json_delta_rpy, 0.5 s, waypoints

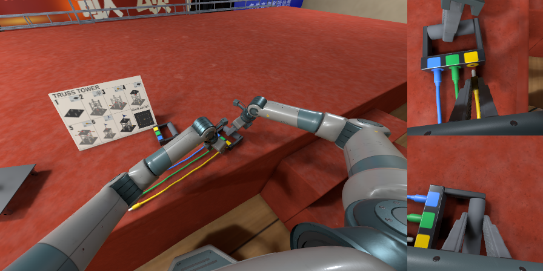R 676 -364 20, 38 18 -90, 44 -90 0, 33. L 566 -255 26, 20 -41 -89, -90 -44 0, 13. Base. Camera 132 -27 642, 66 -21 -72, -30 -95 0

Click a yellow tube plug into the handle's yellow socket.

{"right": {"position": {"x": -2.2, "y": 8.3, "z": -1.5}, "rotation": {"roll": 1.7, "pitch": 1.1, "yaw": -1.2}, "grip": 0.18}, "left": {"position": {"x": 12.6, "y": -29.3, "z": 3.2}, "rotation": {"roll": -0.9, "pitch": -0.8, "yaw": -0.5}, "grip": 0.00}, "base": {"forward": 0.0, "left": -0.1, "turn_left": 0.0}}
